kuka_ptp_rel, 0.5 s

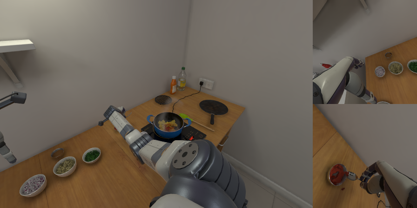R joints 42 23 9 47 -29 -58 14, 643 -626 889, -21 -47 -86, 82 -56 11, 2, tips 15 39 125, 24 55 125, 6 55 126, -11 43 57, -22 41 52. L joints 84 0 -65 77 43 -98 63, 619 -83 1167, 0 0 -100, -100 0 0, 96, tips 15 12 123, 21 -106 124, 4 -106 125, -13 -107 122, -28 -104 102. Torso joints 767. Base. Head -63 33. Camera 91 -79 1499, 38 -75 -55, -89 -46 0

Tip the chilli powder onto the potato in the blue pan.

R: PTP_REL {A1 3.58, A2 -1.01, A3 -3.72, A4 -10.54, A5 -8.41, A6 2.29, A7 10.09}
R: GRIP(0.0)
